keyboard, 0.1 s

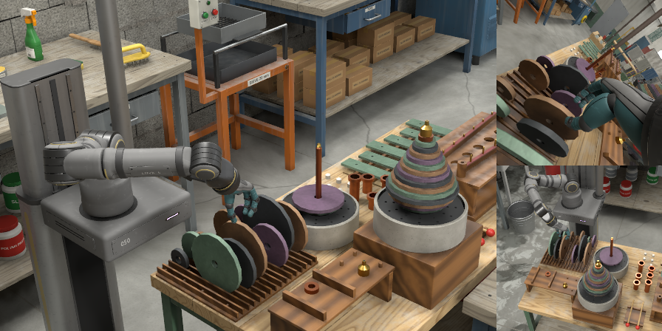R -52 909 1469, 0 100 0, 68 0 73, 30, tips 13 18 104, 18 61 105, 3 61 106. Base. Camera 1089, -2 47 88, 100 4 0

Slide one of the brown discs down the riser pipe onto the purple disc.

> f10 w1 x9 thumb 0 2 0 index 0 -2 0 middle 0 -3 0
